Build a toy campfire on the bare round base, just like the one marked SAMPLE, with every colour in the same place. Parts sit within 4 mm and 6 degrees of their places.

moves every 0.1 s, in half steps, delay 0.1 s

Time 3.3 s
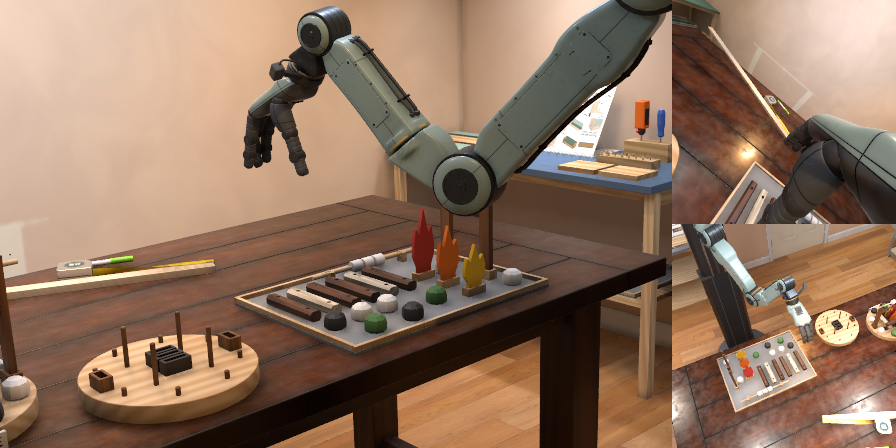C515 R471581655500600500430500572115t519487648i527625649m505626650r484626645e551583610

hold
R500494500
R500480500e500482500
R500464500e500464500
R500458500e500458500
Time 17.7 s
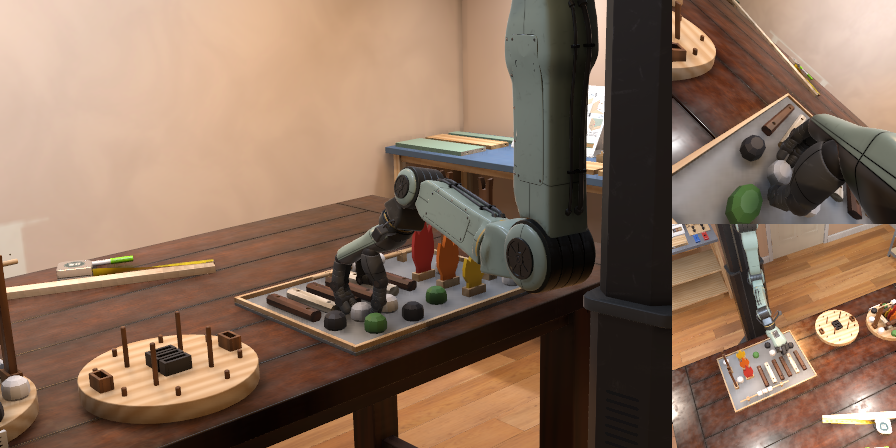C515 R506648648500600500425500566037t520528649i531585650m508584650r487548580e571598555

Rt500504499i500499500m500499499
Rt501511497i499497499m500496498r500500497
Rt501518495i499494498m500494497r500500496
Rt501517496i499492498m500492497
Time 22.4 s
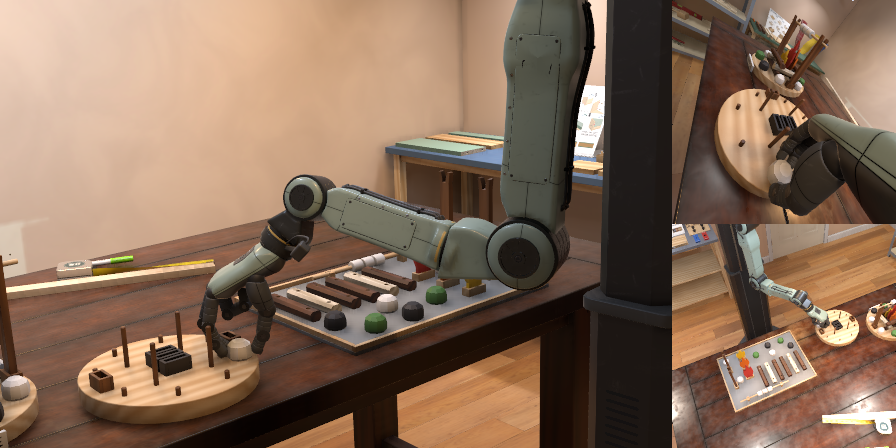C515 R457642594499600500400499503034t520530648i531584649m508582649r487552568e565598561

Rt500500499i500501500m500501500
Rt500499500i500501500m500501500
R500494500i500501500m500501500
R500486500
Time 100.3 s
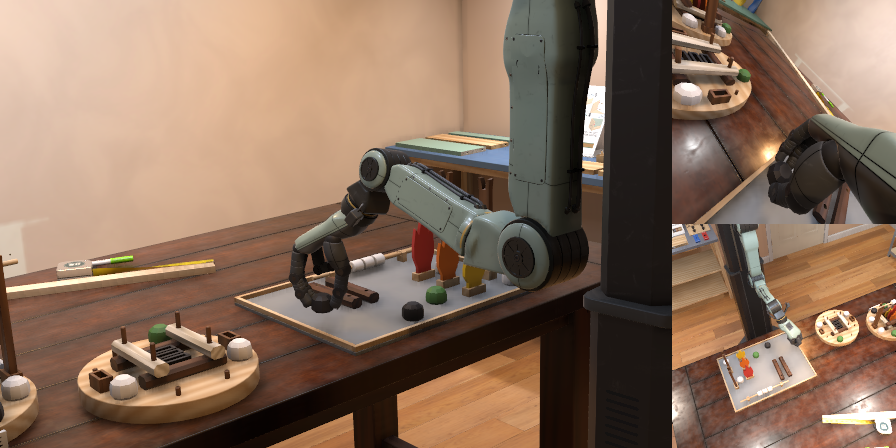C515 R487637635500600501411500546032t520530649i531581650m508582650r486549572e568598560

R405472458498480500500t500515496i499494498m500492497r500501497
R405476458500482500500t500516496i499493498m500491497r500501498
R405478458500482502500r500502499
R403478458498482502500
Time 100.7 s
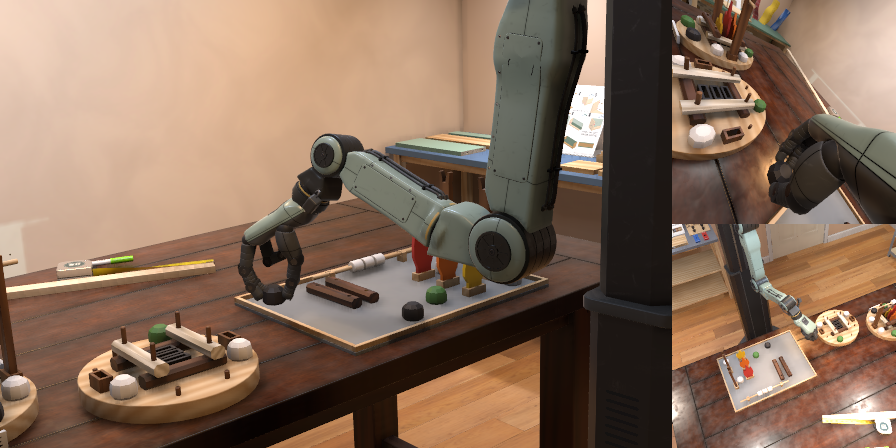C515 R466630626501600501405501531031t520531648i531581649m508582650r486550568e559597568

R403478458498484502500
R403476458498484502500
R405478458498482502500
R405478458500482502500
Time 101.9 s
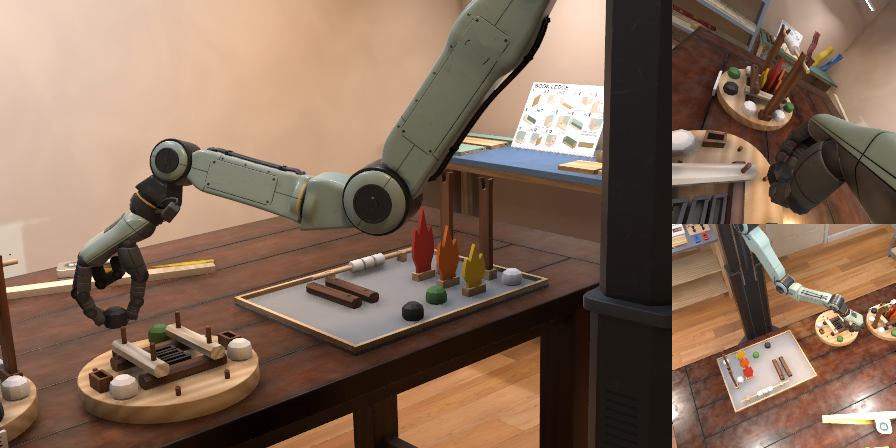C515 R406630600502600500401502487031t520531648i531581649m508582650r486552568e515581579

R502520502
hold
R502502502
hold
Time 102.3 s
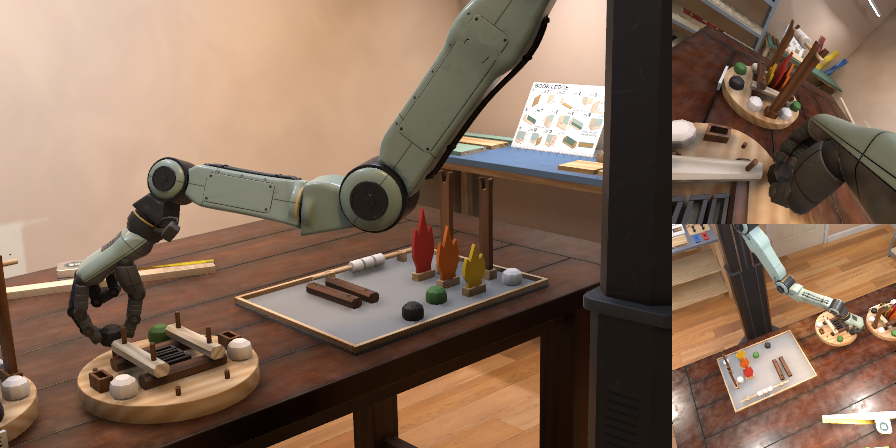C515 R405636600500600500401500483031t520531648i531581649m508582650r486552568e514580580

hold
hold
hold
R500510500498494500500
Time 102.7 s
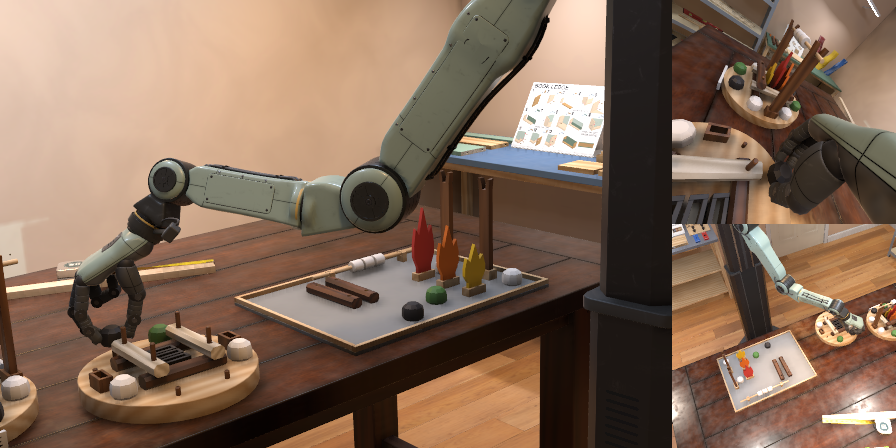C515 R405636600500600500401500484031t520531648i531581649m508582650r486552568e514580580

R500518500498490500500
R500520500500492500500
R500518502
R500510500
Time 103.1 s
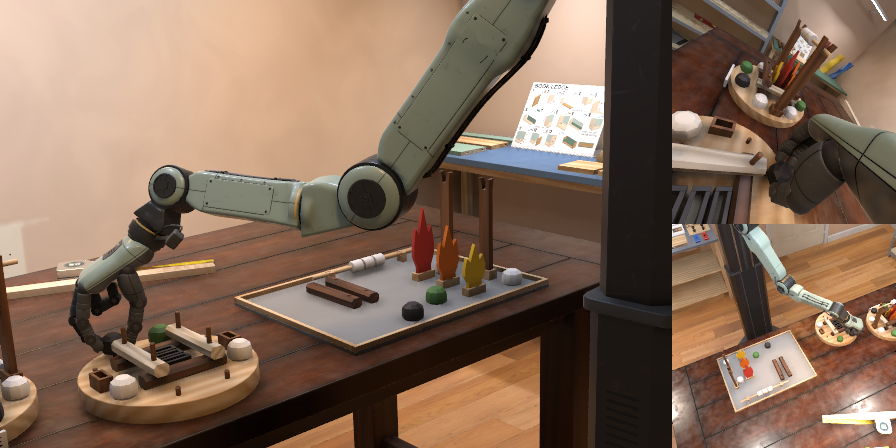C515 R405640600500600500402500478031t520531648i531581649m508582650r486552568e514580581

hold
hold
hold
R500506500
R500510500
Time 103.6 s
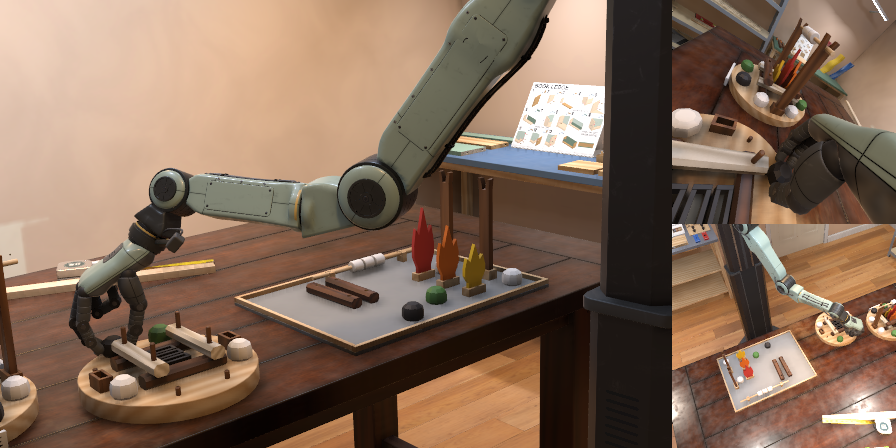C515 R405641600500600500402500478031t520531648i531581649m508582650r486552568e513579581

R500508500
hold
hold
Rt500508498i499497499m500496498
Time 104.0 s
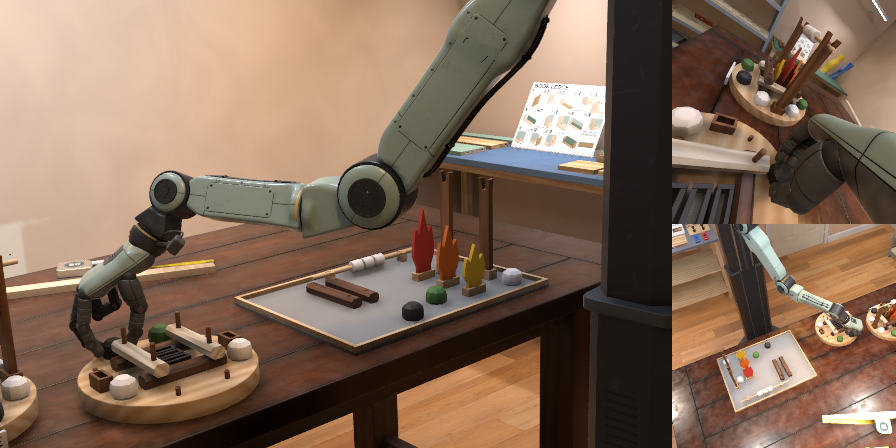C515 R405642600500600500402500478031t520531648i531581649m508582650r486552568e513579581

Rt500501500i500500501m500499500
Rt500499500i500501500m500501500
hold
Rt500499500i500501499m500501500
Ri500501500m500501500
Rt500498500i500503500m500503500
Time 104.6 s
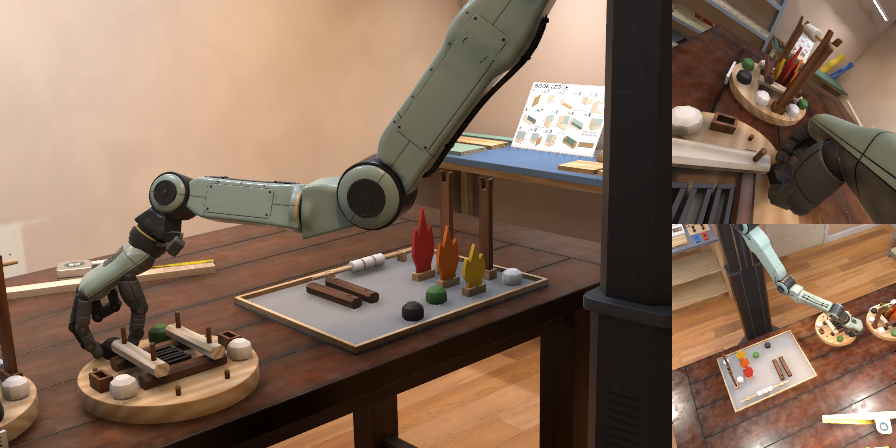C515 R405642600500600500402500478035t519529648i531582650m508583650r486552568e513579581

Rt500498500
Rr500499501
Rr500498505
R500494500r500499506
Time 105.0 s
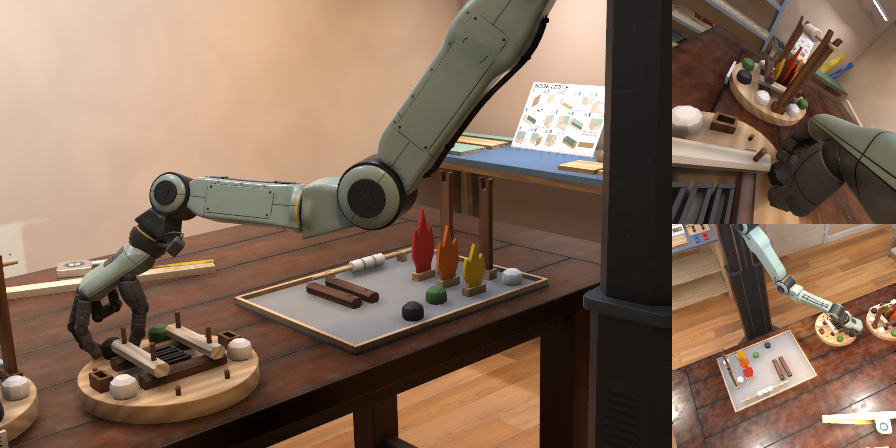C515 R405642600500600500402500478040t519527648i531585649m508586650r486551568e513579581

R500486500i499501500r500499507
R500474500r500499506
R500466500r500498505
R513458513500504500500
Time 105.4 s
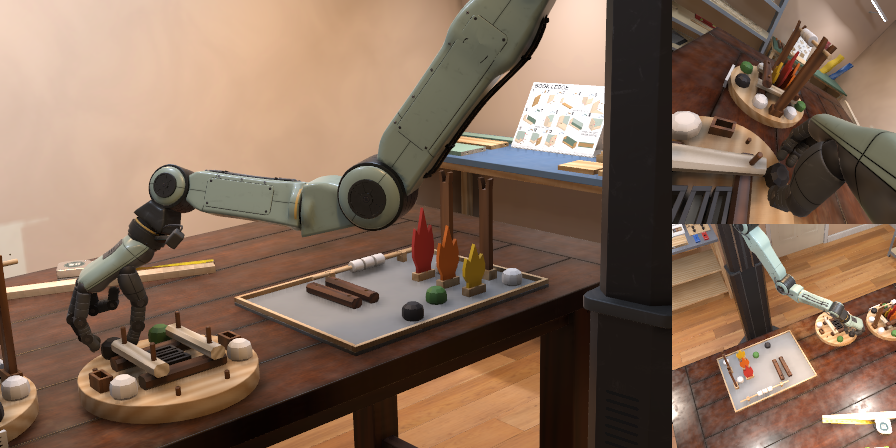C515 R405638600500600500402500478041t519527648i530586649m508586650r486549577e514580581

R536452534500510500500
R561456548500512500500r500500501
R580462553500512498500
R588472550498512498500
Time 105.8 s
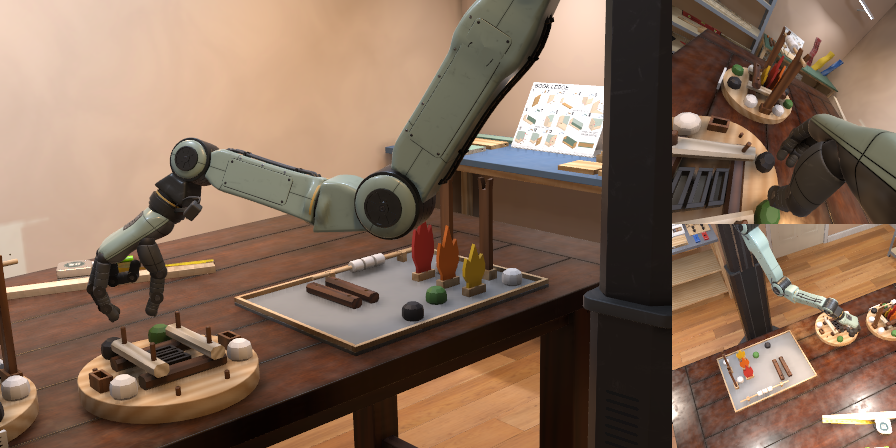C515 R415628608499600500401499485041t519527649i530586649m508586650r486548579e520583581

R587482544498512498500
R581490537500518498500
R570496529500528498500
R572500527500534498500
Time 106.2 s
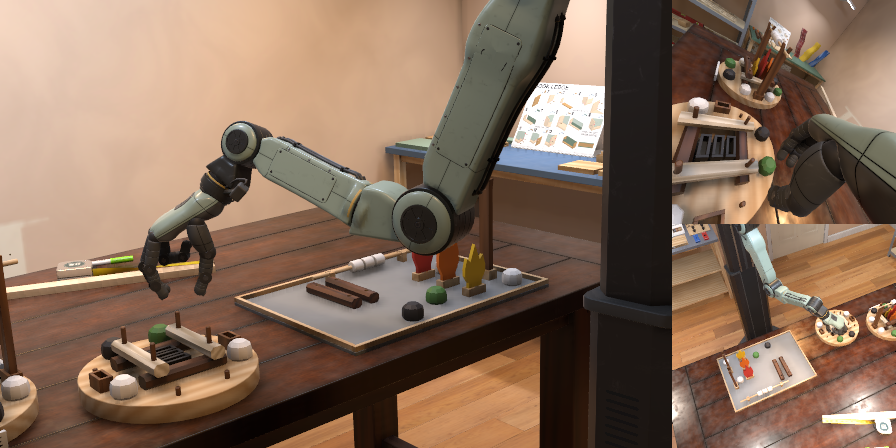C515 R433624617499600500400499499041t519527649i530586649m508586650r486548580e533590580

R584502528500536498500
R594502532500534498500
R600504533500530498500
R602506533500526498500
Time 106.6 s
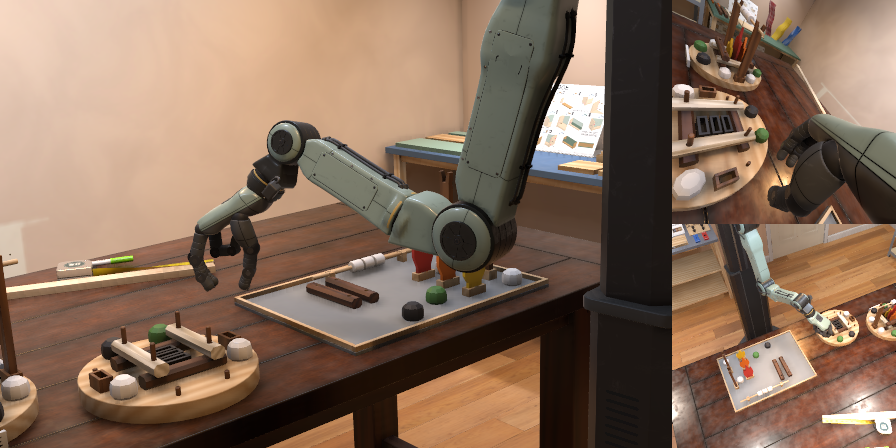C515 R452624623498600499403499525041t519527649i530586649m508586650r486548580e548595574

R602506533502526496500
R602506533500526496500
R602506533500526498500
R602506533502526498500
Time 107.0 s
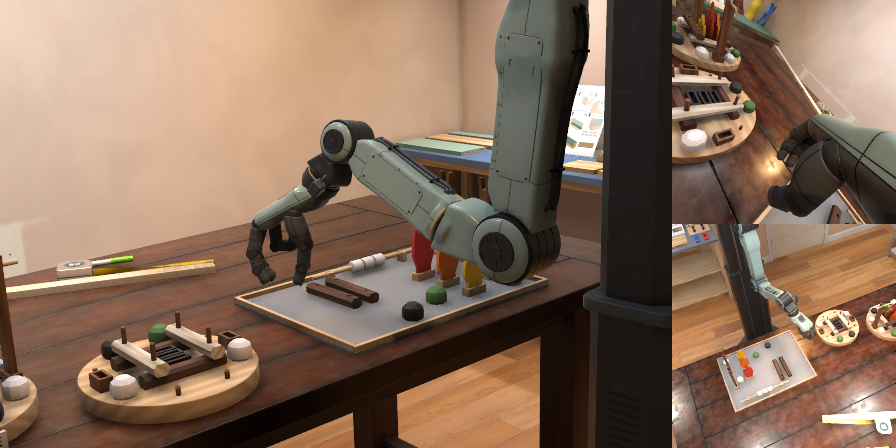C515 R473625629499600499409499541041t519527649i530586649m508586650r486548580e561598566

R602506533502526498500
R603506535500528498500
R603506535500528498500
R602508533500526498500
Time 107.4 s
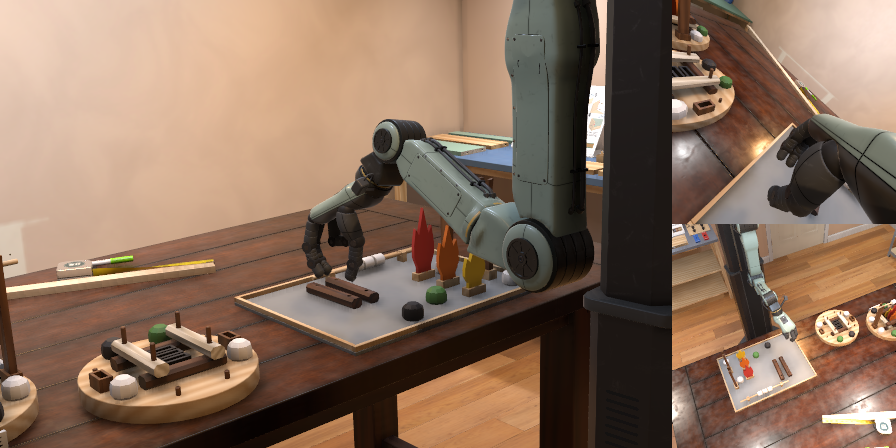C515 R498626637498600500421499561041t519527649i530586649m508586650r486548580e570598557

R602506533500526496500
R602506533502526496500
R602506533502526498500
R602506533500528498500
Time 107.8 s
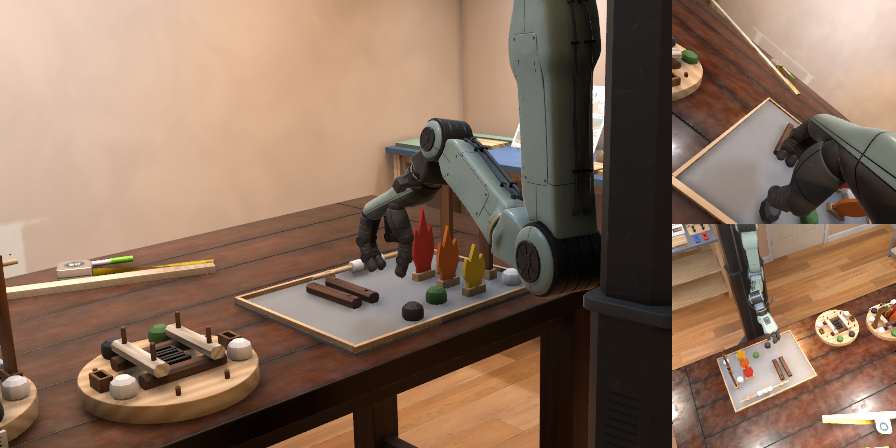C515 R521627644499600500435499576041t519527649i530586649m508586650r486548580e573597549

R604506533500528496500
R603506535500526496500
R603506535500526498500
R603506535502528498500
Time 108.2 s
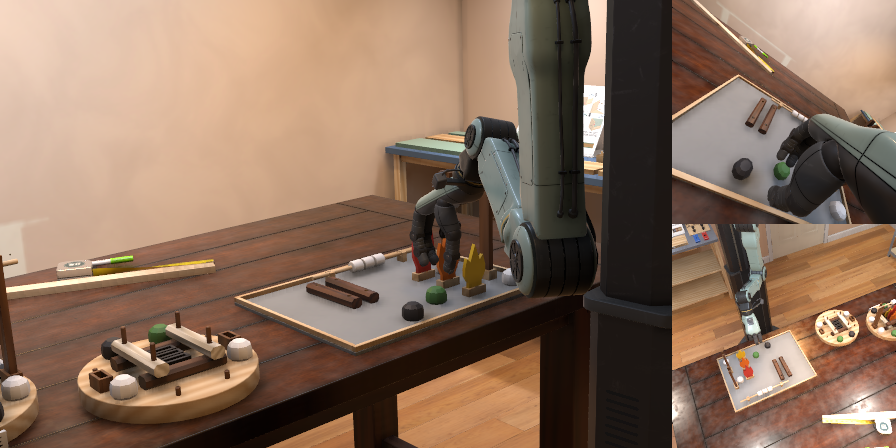C515 R544628651499600500452500588041t519527649i530586649m508586650r486548580e570597546

R603504535502528496500
R601506535500528496500
R593508536500532498500
R581508541500534498500
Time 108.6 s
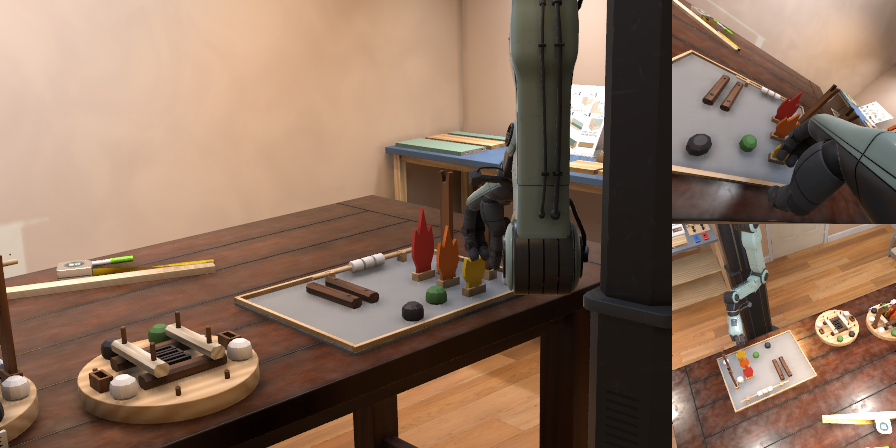C515 R567629658499600500472500596041t519527649i530586649m508586650r486548580e567598549

R571510547500530496500
R560514564500522496500
R548520583500516498500
R527526596502514498500
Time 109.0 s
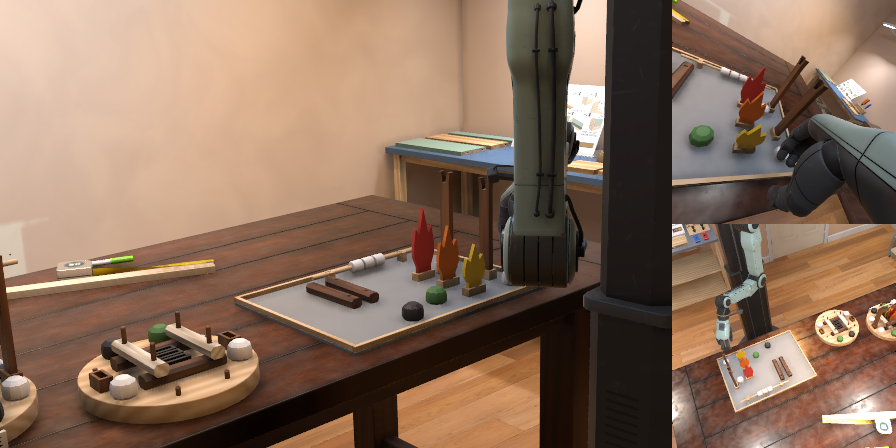C515 R581631670499600500492500600041t519527649i530586649m508586650r486548580e568598559

R503528600502514498500
R485526581502512498500
R483522545502508498500
R489516515502504500500
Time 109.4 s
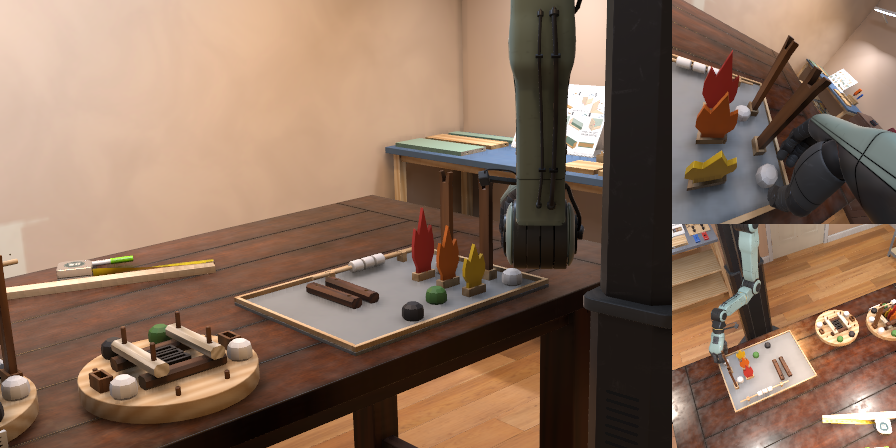C515 R582637689500600499501501600041t519527649i530586649m508586650r486548580e571597575

R496506502
hold
hold
hold
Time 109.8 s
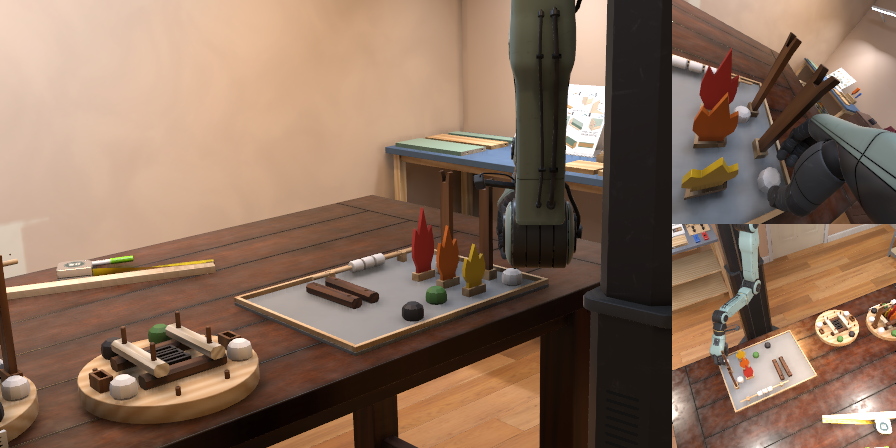C515 R581638690500600500502500600041t519527649i530586649m508586650r486548580e571597576

hold
R498502500500508500500
R498506500500516500500
R498522500500516498500
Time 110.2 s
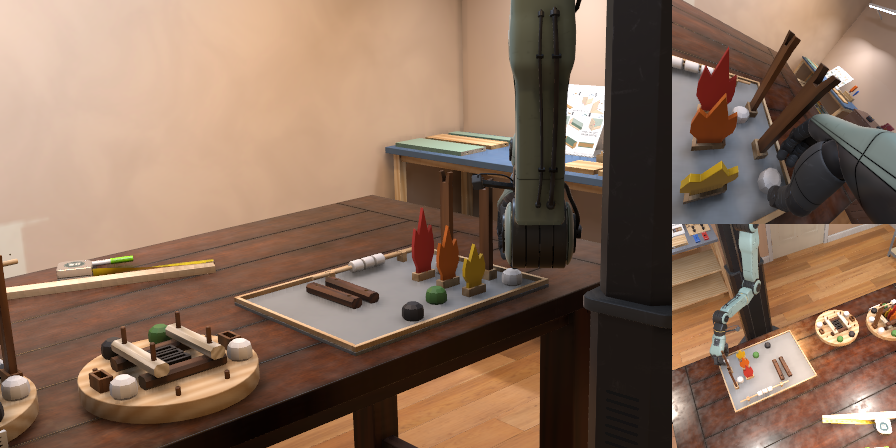C515 R581639690499600500507500600041t519527649i530586649m508586650r486548580e571597576

R498538500500510498500
R498540498502504500500
R498532498
R500516498500500500500
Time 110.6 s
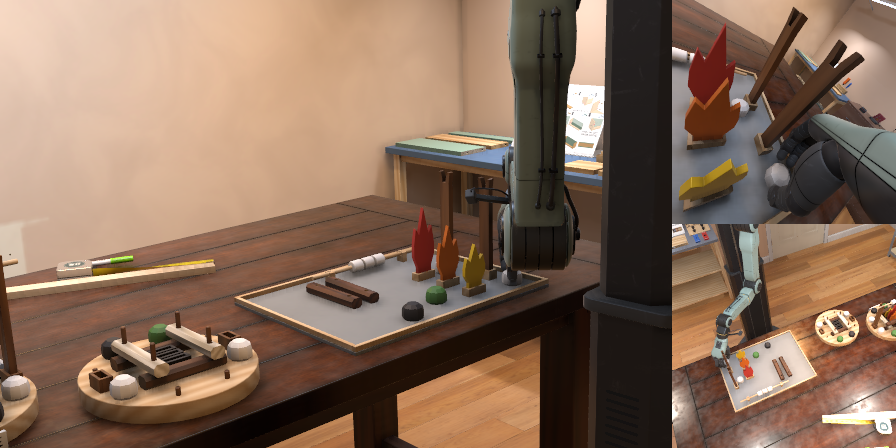C515 R581646690500600500513500599041t519527649i530586649m508586650r486548580e570597574

R500504500
hold
hold
Rt500501500m500498500
Rt500505500i500497500m500495500
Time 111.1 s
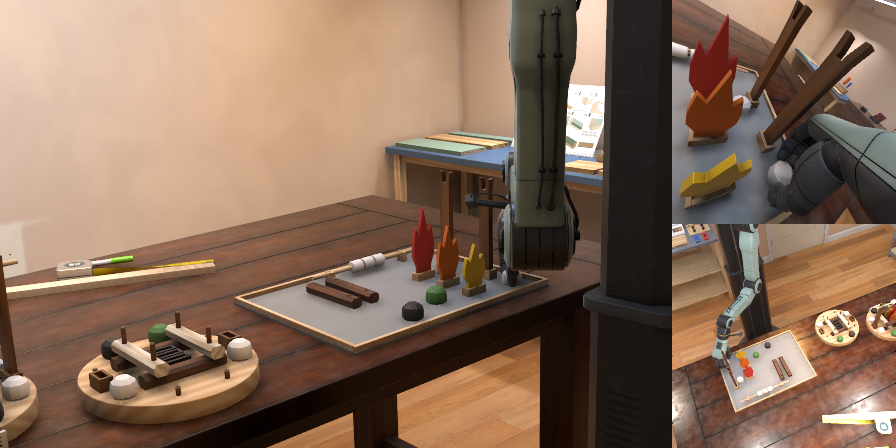C515 R581648690500600500513500599041t519527649i530586649m508586650r486548580e570597574

Rm500495500
Rt500504500i500497500m500495500
Rt500499500i500497501m500500499
Ri500500501
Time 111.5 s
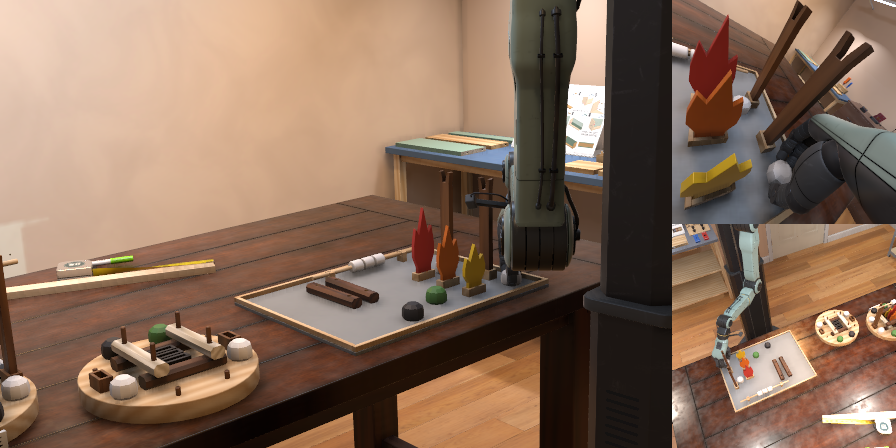C515 R581648690500600500513500599034t519529649i530583650m508582650r486548580e570597574

Rt500507499i500499500m500496499r500500499
Rt501515497i500496498m500492498r500500496
R500498500t502519496i499493498m500490498
R500488500i499493498m500491497r500500496
R500472500i499492498m500490497r500500497
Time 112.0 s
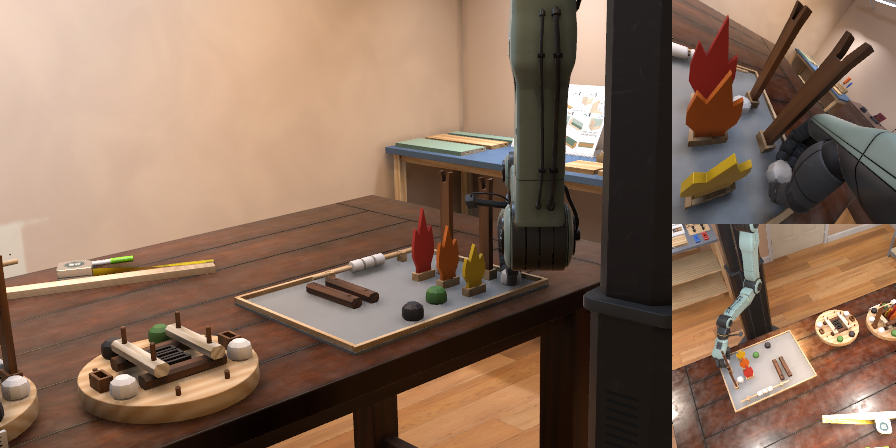C515 R581647690500600500513500599032t520531649i531583650m508581650r486548576e570597574

R502446496r500500497
R501422490t500517496r500501497
R504416470r500501497
R506422447
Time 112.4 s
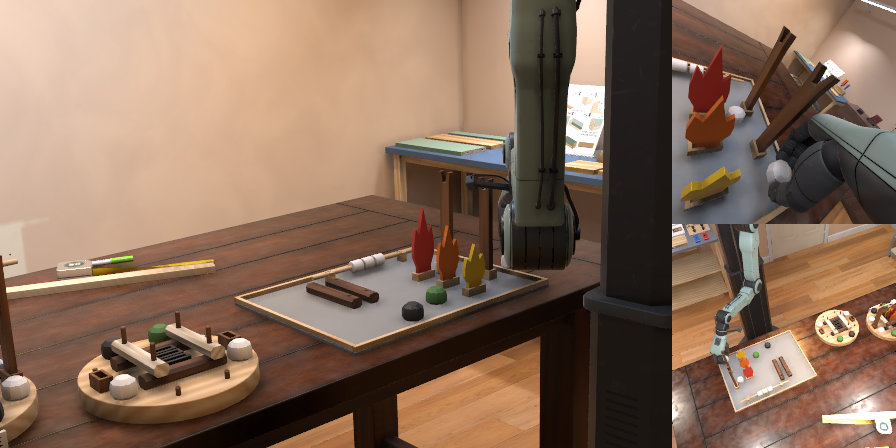C515 R581636689500600501513499599031t520531649i531582649m508581650r486549572e570597574

R501450424r500501497
R488480411
R458498417498498500500
R429504431498496500500r500502498
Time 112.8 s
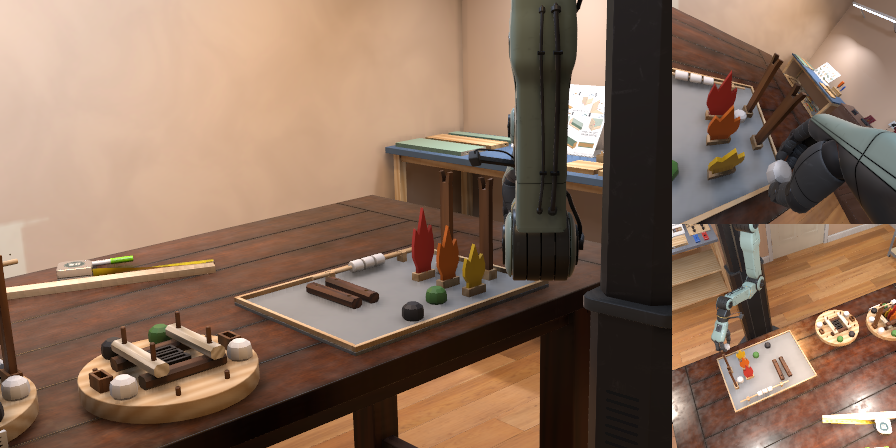C515 R580625674500600501513499599031t520531649i531582649m508581650r486550569e569598563

R414504442498492500500
R409504452498490500500
R407504456498490500500
R405504458498490502500
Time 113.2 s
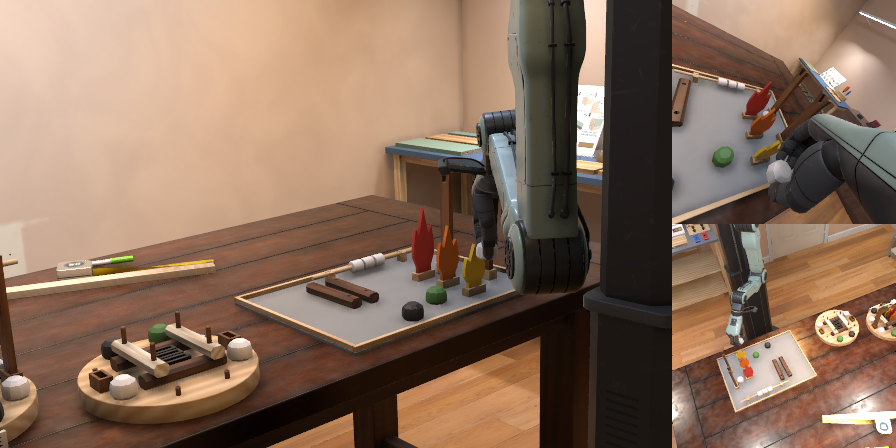C515 R562625660501600501508499600031t520531649i531582649m508581650r486552567e569598549

R403502460500492502500
R403504460500492502500
R403504460498492502500
R405502460498492502500
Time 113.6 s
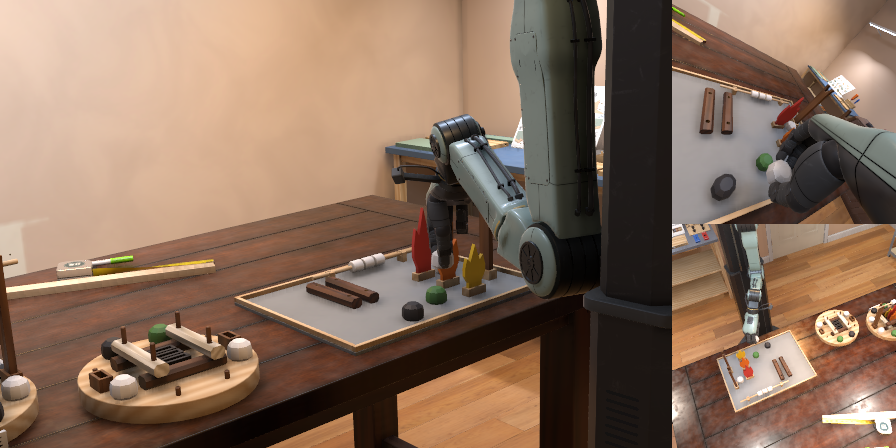C515 R541626652501600501502499600031t520531649i531582649m508581650r486552567e574597545

R405502460498490502500
R403504460498490502500
R403504460498492502500
R403502460498492502500
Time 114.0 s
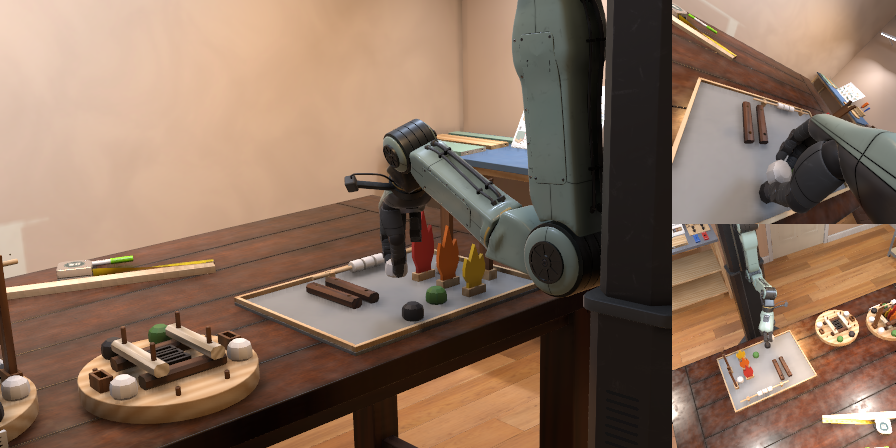C515 R520626643501600501495499600031t520531649i531582649m508581650r486552567e576597550

R403502460498492502500
R403502460498492502500t500518495i499494499m499490496
R403502462498490502500
R405502462498490502500
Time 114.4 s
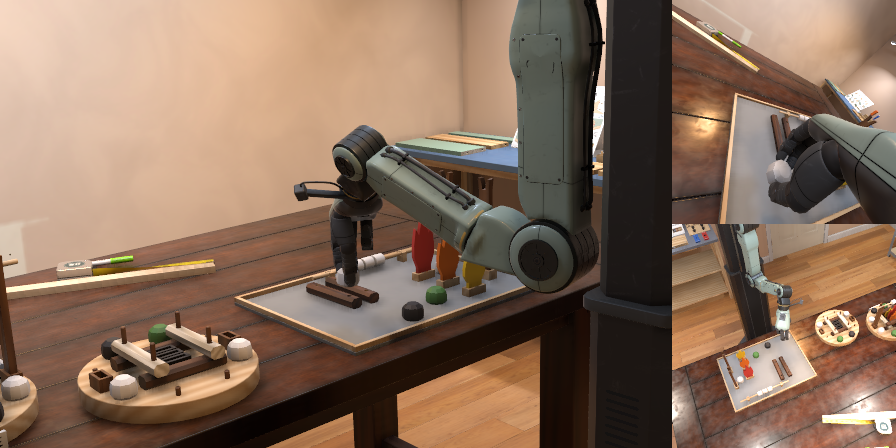C515 R498627635501600501490499599031t520531649i530582649m508581650r486552567e571598557

R405502460498492502500
R403502460498492500500
R403502460498492500500
R403502460498492502500
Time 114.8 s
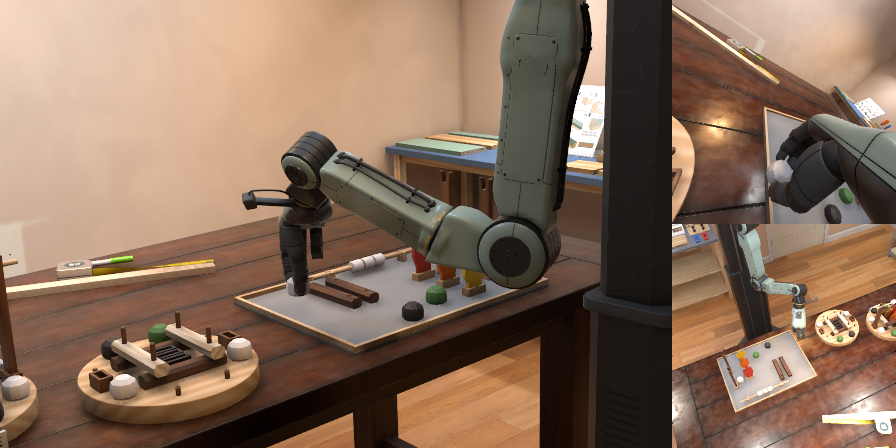C515 R477627626501600501483499599031t520531649i530583650m508581649r486552567e560598563

R405502462500490502500
R407506462500488502500
R409514462498490502500
R415524464498494502500
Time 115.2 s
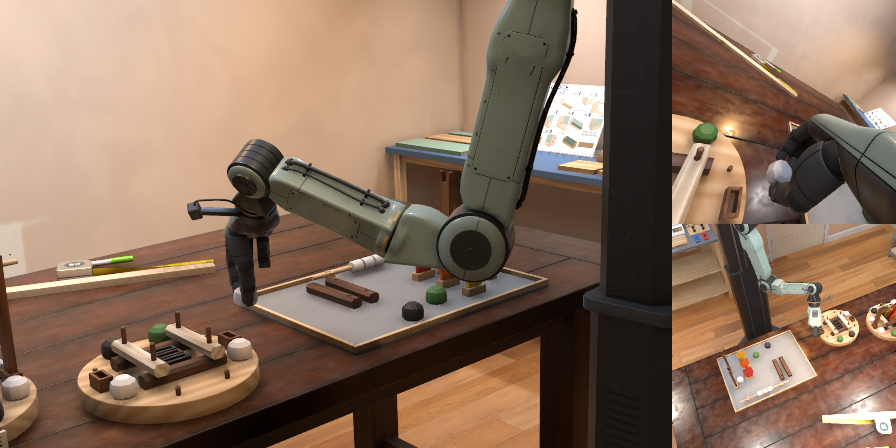C515 R455628618501600501476499597031t520531649i530583650m508581649r486552567e546595566

R440534476
R467538488500498502500
R488524495
hold
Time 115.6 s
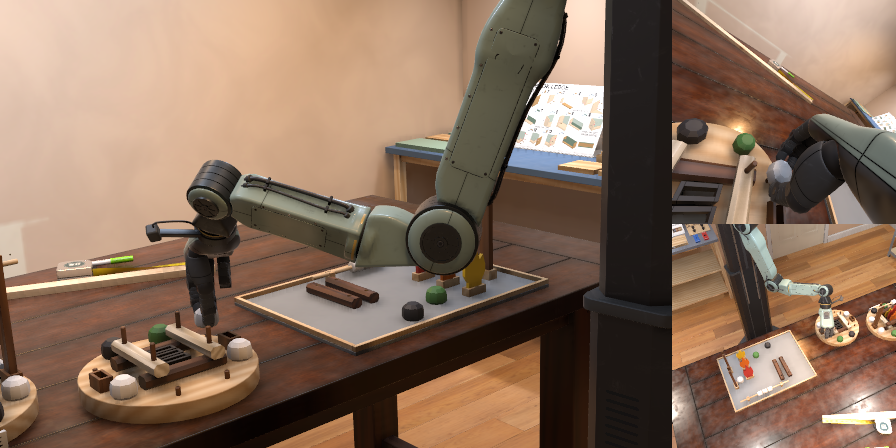C515 R441635612501600501474500596031t520531649i530583650m508581649r486552567e536593566

hold
hold
hold
hold
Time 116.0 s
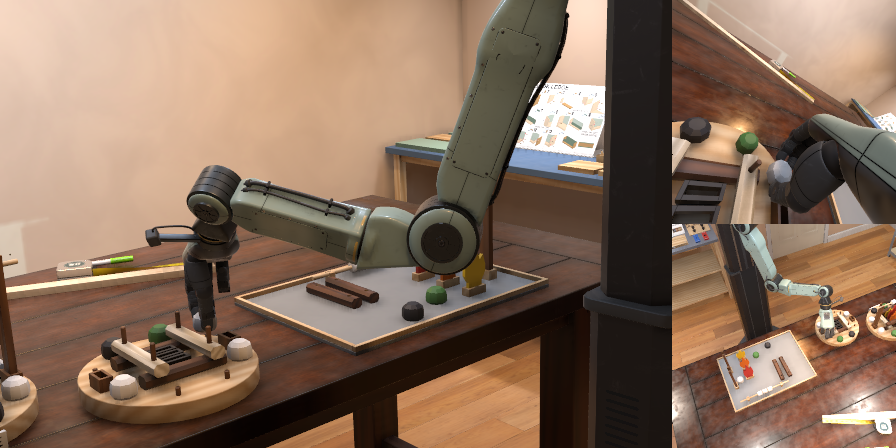C515 R441636612500600501473499596031t520531649i530583650m508581649r486552567e536593566

hold
R502488500500510500500
R502476500500520500500
R502472500500526500500
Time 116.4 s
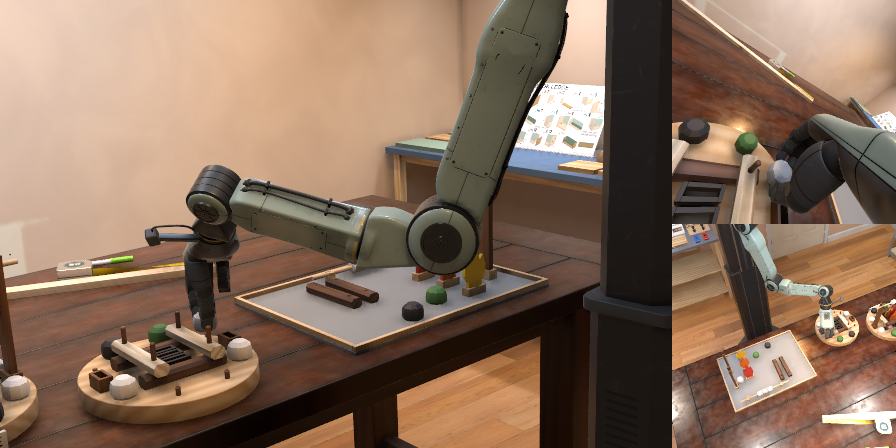C515 R441635612500600500476499597031t520531649i530583650m508581649r486552567e536593566

R502480500498532498500
R500500500500534498500
R500520500500532498500t499517495
R502526500500526500500
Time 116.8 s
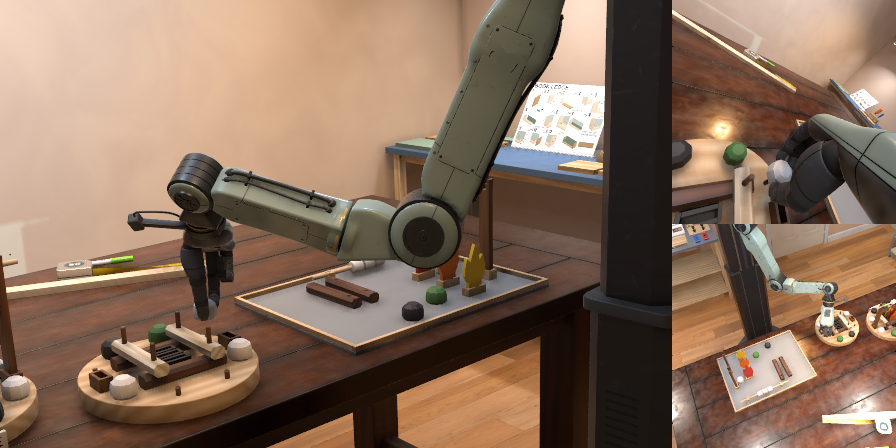C515 R441632612500600500500500600031t520531649i530583650m508581649r486552567e529590566

R502522500500520500500
R500512500500510500500
hold
hold
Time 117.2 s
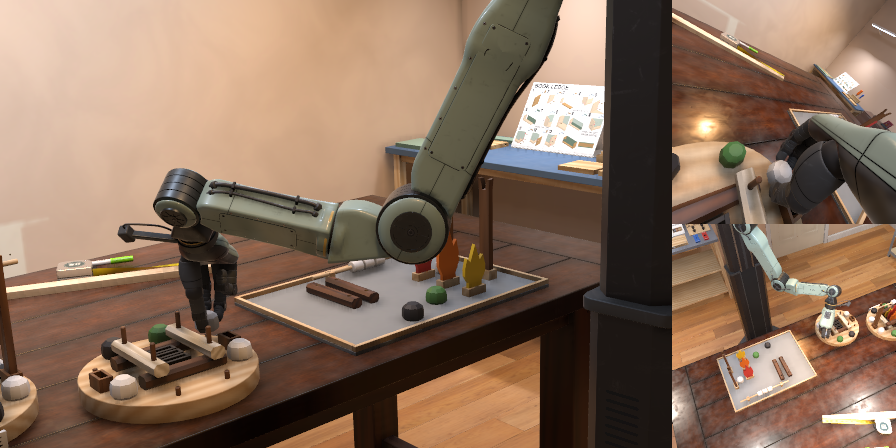C515 R441636612500600500515500599031t519531648i530582650m508581649r486552567e526588567

hold
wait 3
R500492500500494500500
R500482500500484500500
R500476500500476500500
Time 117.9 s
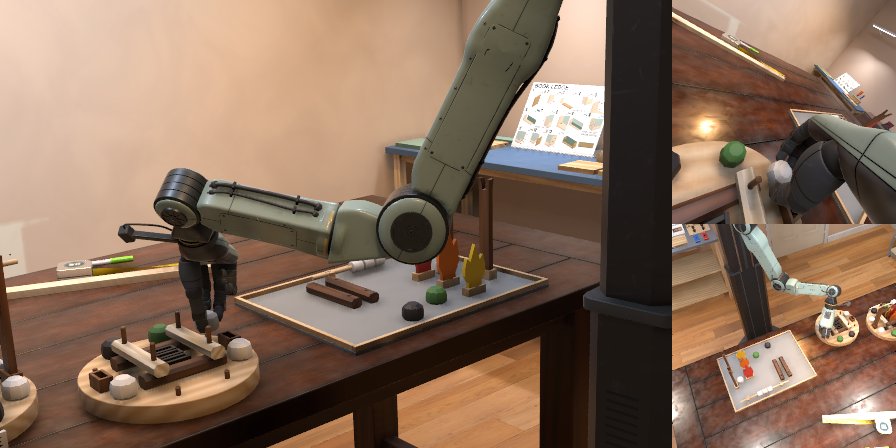C515 R441636612500600500513500599031t519531648i530582650m508581649r486552567e526589567

R500476500500472500500
R502484502500470500500
R500494502500468500500
R500512502500468500500
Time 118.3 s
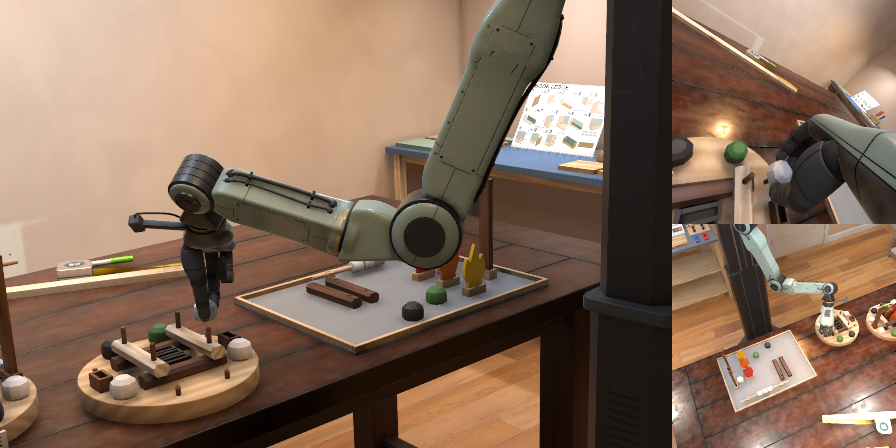C515 R441631612500600500492500600031t519531648i530582650m508581649r486552567e531591566

R500526500500470500500
R500526500500476500500
R500518502500484500500
R500510500500492502500
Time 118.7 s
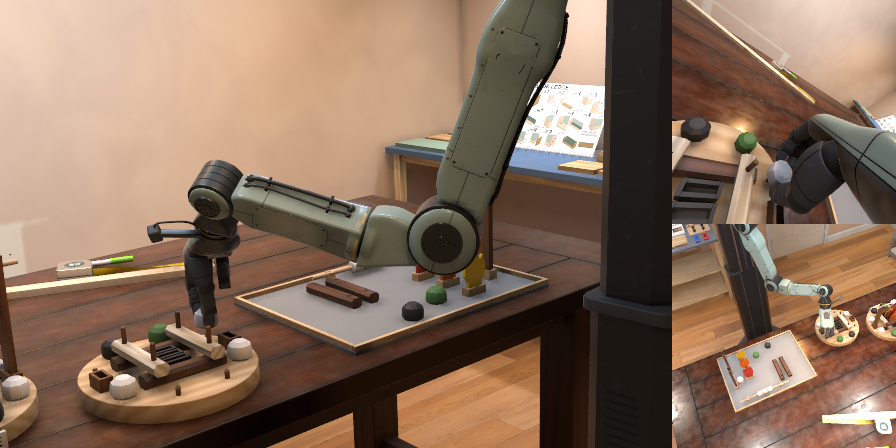C515 R441635612501600500470500595031t519531648i530582650m508581649r486552567e537593566

hold
R502500500
hold
R500500500
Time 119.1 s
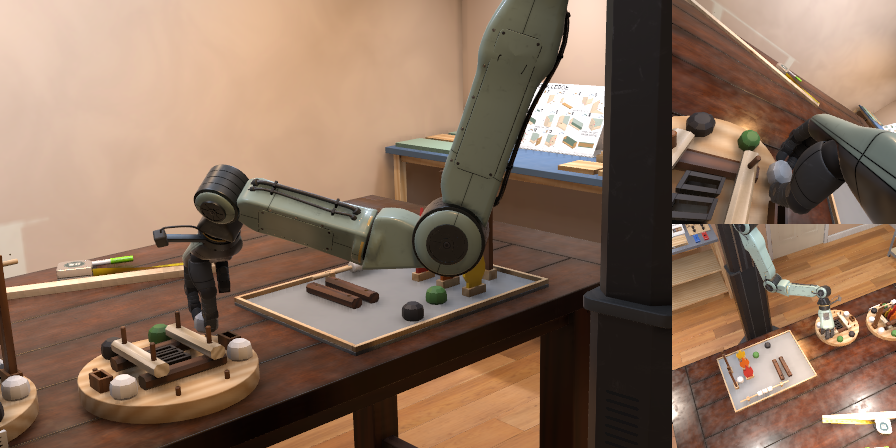C515 R441636612500600500466500594031t519531648i530582650m508581649r486552567e539593566

hold
hold
R500508500
R500518498498498500500i500495499m500489496
R502520498
